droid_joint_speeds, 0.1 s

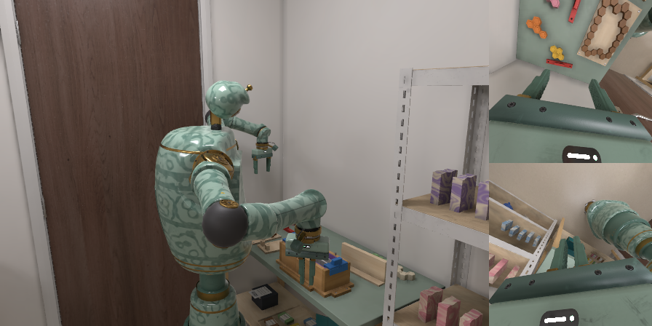R joints 63 83 -73 135 -132 101 125, 298 -341 230, 0 1 -100, -97 24 1, 13. L joints 44 115 -66 90 -93 83 -100, 210 672 290, -1 -1 -100, -78 -62 2, 76. Torso joints 439. Base. Camera 155 -1224 747, -2 98 -21, 100 2 -2

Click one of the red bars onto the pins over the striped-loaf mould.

[0.00, 0.00, 0.00, 0.00, 0.00, 0.00, 0.00, 0.88, -0.04, -0.47, -0.36, -0.90, 0.23, -0.25, -0.53, 0.34, 0.000, 0.000, 0.000, 0.00]
